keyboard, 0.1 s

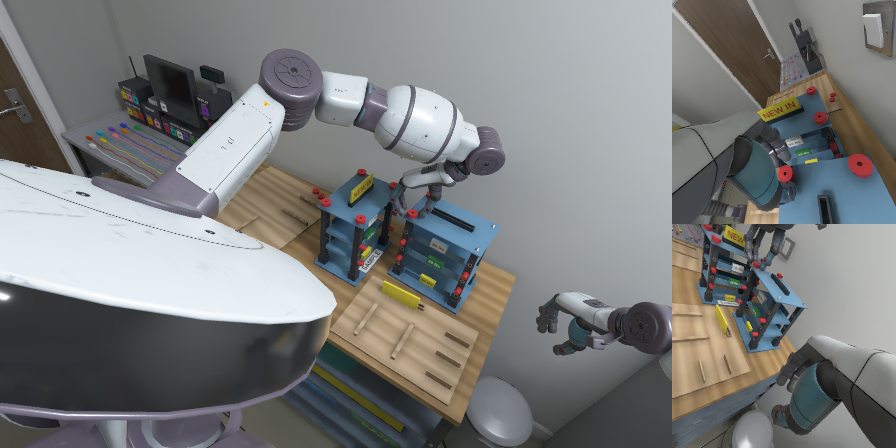R 522 693 416, 0 100 1, -3 -1 100, 31, tips 22 32 153, 33 84 154, 9 83 154. L 244 618 750, 0 100 1, 96 0 -29, 34, tips 21 -31 153, 33 -85 154, 9 -85 155. Base. Camera 890, 3 67 74, 100 -5 0

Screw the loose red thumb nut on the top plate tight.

R> x1 L> d1 x1
